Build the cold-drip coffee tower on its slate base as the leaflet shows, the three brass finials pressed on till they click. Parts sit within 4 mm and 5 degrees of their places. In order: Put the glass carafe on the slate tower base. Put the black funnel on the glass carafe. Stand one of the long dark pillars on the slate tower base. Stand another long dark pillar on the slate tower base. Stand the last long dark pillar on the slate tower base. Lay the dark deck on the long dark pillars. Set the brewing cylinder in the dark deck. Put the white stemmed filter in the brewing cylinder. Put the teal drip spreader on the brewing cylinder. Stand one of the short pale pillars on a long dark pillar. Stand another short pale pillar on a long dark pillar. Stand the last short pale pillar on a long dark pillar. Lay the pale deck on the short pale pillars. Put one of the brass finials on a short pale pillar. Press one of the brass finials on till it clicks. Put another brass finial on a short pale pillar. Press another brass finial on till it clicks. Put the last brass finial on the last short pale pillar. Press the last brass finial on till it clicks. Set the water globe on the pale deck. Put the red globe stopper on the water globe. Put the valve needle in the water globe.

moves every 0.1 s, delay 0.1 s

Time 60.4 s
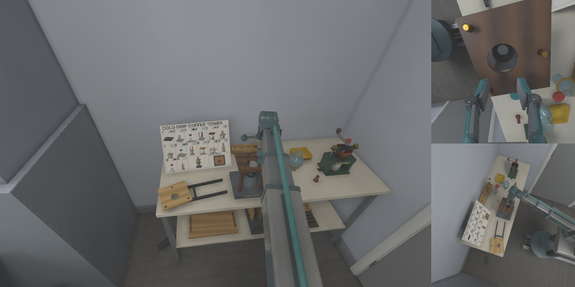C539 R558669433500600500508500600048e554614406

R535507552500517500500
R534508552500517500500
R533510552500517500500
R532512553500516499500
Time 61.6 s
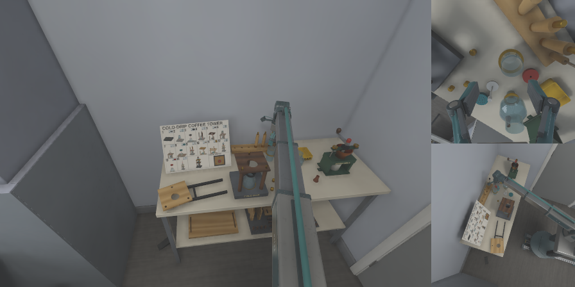C539 R591687487500600499561501579078e585628461

R505535509501509500500
R502523503
R501511500500502499500
hold
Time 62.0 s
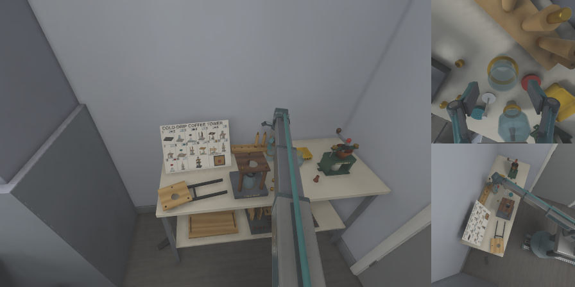C539 R592699490500600500568500573078e587640466

hold
hold
R499506500
R499513500
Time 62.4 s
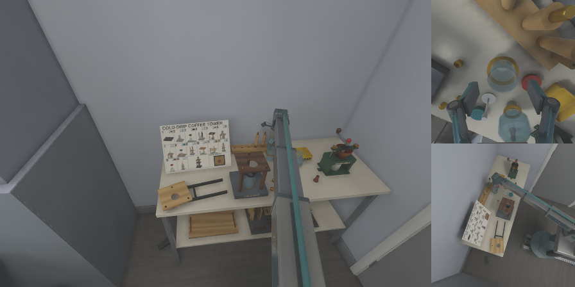C539 R593699490500600500569500573078e587641466

R499520500
R500521500
R500518500
R500514500
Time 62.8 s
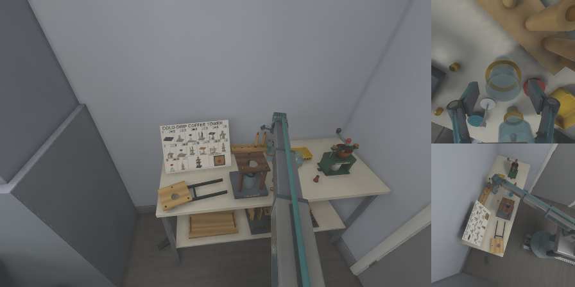C539 R592706490500600500569500573078e586646466

R500509500
hold
hold
R500499500500500500467
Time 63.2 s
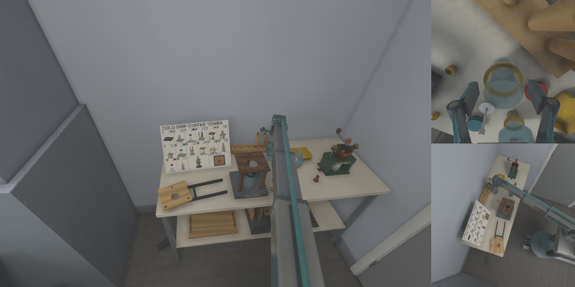C539 R592709490500600500569500573078e586650466

hold
hold
R500500500
hold
hold
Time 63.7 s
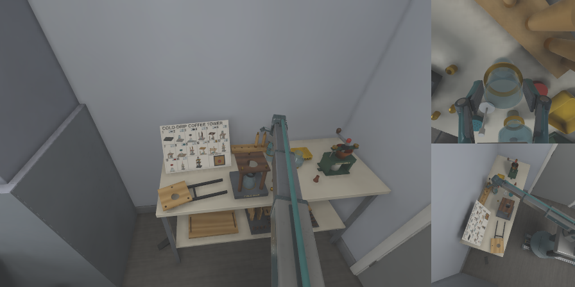C539 R592709490500600500569500573058e586649466

hold
hold
R500499500
R500491500
R500480500
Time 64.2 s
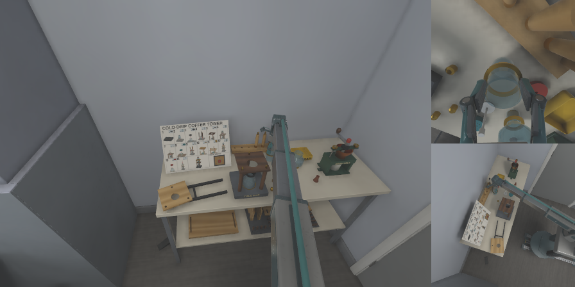C539 R592709490500600500569500573055e586649466

R500464500
R500451500
R499442499
R498439496
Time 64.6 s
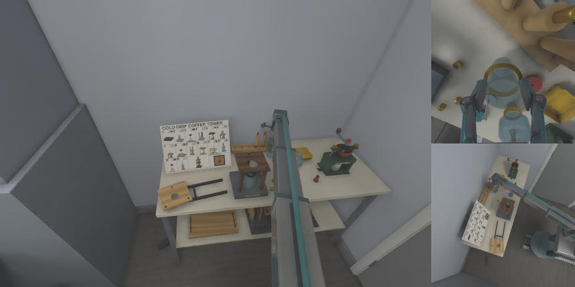C539 R592698490500600500569500573055e586640466

R496439490
R493441484
R489446475
R485451467
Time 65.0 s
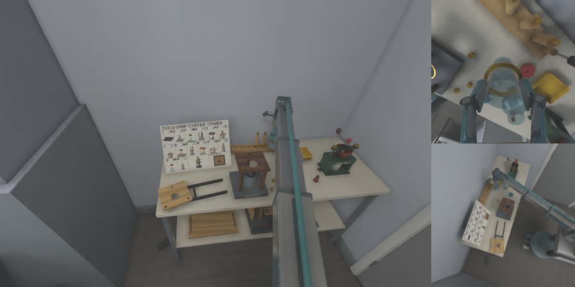C539 R591676487501600500569500573055e585621463

R482458459
R480465454
R477471450
R475475449
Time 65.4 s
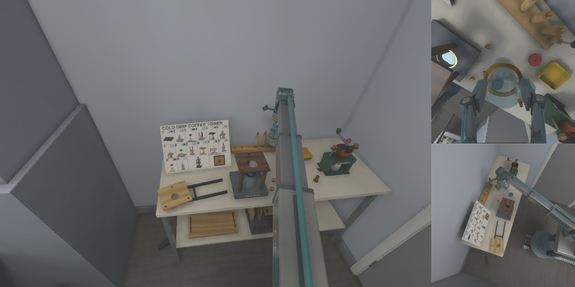C539 R585661474501600500569500573055e580607449

R471479449
R468484450
R463489452
R459494454
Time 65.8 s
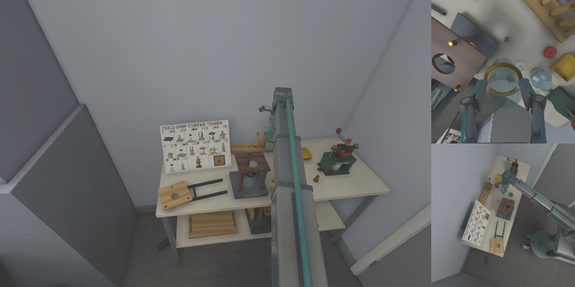C539 R575653456501600500569499573055e570600431

R455498458
R454502461
R457503466
R463505471
